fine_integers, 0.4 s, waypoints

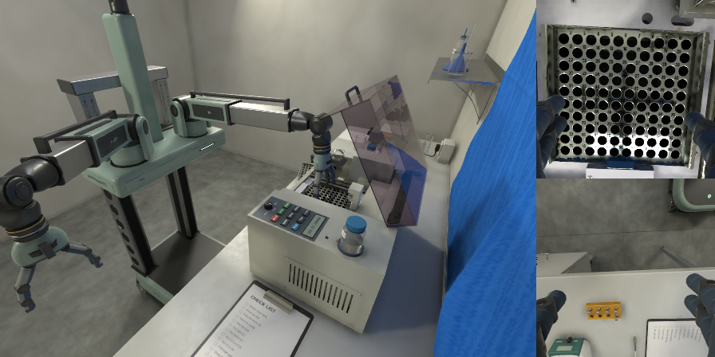R 402 -579 244, 7 0 -100, 0 100 0, 121, tips 0 -70 146, 12 68 147, -12 68 146. L 764 119 236, 17 0 -99, -1 -100 0, 121, tips 0 70 146, 12 -68 147, -12 -68 147. Camera 996 -640 760, -45 72 -53, 85 53 1
40224,-57859,24430,-59,30735,-31,12103,0,-6984,14553,1151,6837,14694,-1152,6822,14648,76370,11945,23586,-31279,93,-2673,12130,0,6999,14563,1152,-6841,14702,-1151,-6841,14702

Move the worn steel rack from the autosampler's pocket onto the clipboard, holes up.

40217,-57859,24426,-60,30736,-30,12100,0,-6909,14541,1152,6868,14747,-1151,6859,14637,76925,11946,20725,-31265,-39,-2672,12108,0,6988,14569,1151,-6808,14725,-1151,-6808,14725
